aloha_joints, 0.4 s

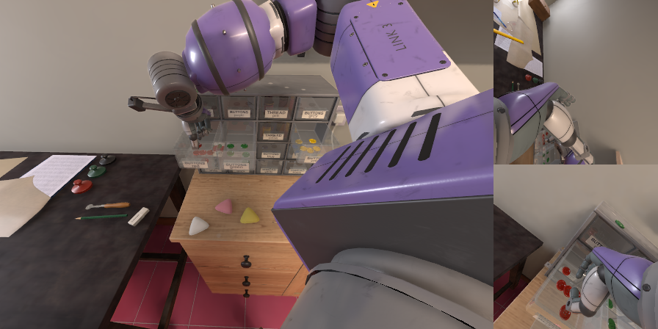R joints -35 136 47 114 -104 79 -72, 489 -248 215, -3 0 -100, 72 -69 -2, 12, tips 18 28 107, 18 66 108, 6 44 74, -10 41 66. L joints 108 51 -20 140 -99 84 -18, 315 72 598, 30 -95 10, -91 -25 34, 96, tips 15 12 123, 21 -106 124, 4 -106 125, -13 -107 122. Torso joints 502. Camera 103 -59 498, 52 -53 -67, -71 -71 0
[1.893, 0.890, -0.352, 2.437, -1.733, 1.461, -0.320, 1.00, 0.015, 0.012, 0.123, 0.021, -0.106, 0.124, 0.004, -0.106, 0.125, -0.013, -0.107, 0.122, -0.605, 2.374, 0.827, 1.982, -1.819, 1.375, -1.248, 0.12, 0.018, 0.028, 0.107, 0.018, 0.066, 0.108, 0.006, 0.044, 0.074, -0.010, 0.041, 0.066, 0.502]

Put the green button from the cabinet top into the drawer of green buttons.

[1.887, 0.891, -0.352, 2.439, -1.734, 1.459, -0.320, 1.00, 0.015, 0.012, 0.123, 0.021, -0.106, 0.124, 0.004, -0.106, 0.125, -0.013, -0.107, 0.122, -0.509, 2.383, 0.902, 1.936, -1.703, 1.471, -1.349, 0.16, 0.017, 0.025, 0.107, 0.017, 0.068, 0.108, 0.006, 0.044, 0.075, -0.010, 0.040, 0.065, 0.503]
